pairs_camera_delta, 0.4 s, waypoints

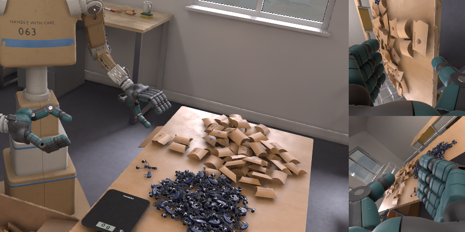R -383 47 1427, 99 10 7, -8 96 -25, 50, tips 0 -40 180, 43 36 184, 14 36 184, -14 36 184, -43 36 184. L -94 -3 1949, 67 74 -9, -57 59 57, 110, tips 0 69 180, 43 -66 184, 14 -66 184, -14 -66 184, -43 -66 184. Camera 948, 12 -90 -43

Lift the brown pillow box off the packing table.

R: position x=-8 y=+60 z=+29 rotation rx=+0.0 ry=+0.0 rz=-0.1 grip=-1 index index_x=+0 index_y=+0 index_z=+0 middle middle_x=+0 middle_y=+0 middle_z=+0 ring ring_x=+0 ring_y=+0 ring_z=+0 little little_x=+0 little_y=+0 little_z=+0 | L: position x=-8 y=+61 z=+28 rotation rx=-0.1 ry=+0.0 rz=+0.0 grip=+1 thumb thumb_x=+0 thumb_y=+1 thumb_z=+0 index index_x=+0 index_y=+0 index_z=+0 middle middle_x=+0 middle_y=+0 middle_z=+0 ring ring_x=+0 ring_y=+0 ring_z=+0 little little_x=+0 little_y=+0 little_z=+0
